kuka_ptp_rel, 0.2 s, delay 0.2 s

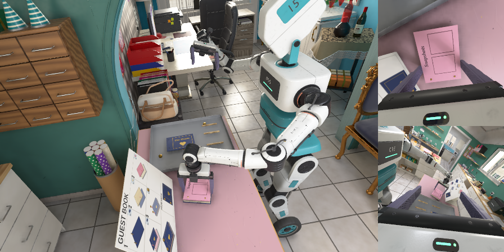R joints 46 55 3 103 -52 90 -54, 409 -221 420, 15 94 -30, 93 -4 36, 128. L joints 76 35 -79 63 -99 87 -81, 582 278 31, -1 -5 -100, -95 30 0, 123. Torso joints 384. Base. Camera 622 916 917, -5 -78 -62, -98 15 -11

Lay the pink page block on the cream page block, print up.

R: PTP_REL {A1 0.09, A2 -0.03, A3 -0.10, A4 -0.06, A5 -0.04, A6 0.01, A7 0.00}
L: PTP_REL {A1 -0.16, A2 -0.13, A3 -0.06, A4 -0.29, A5 -0.04, A6 -0.21, A7 -0.15}
L: GRIP(109.6)
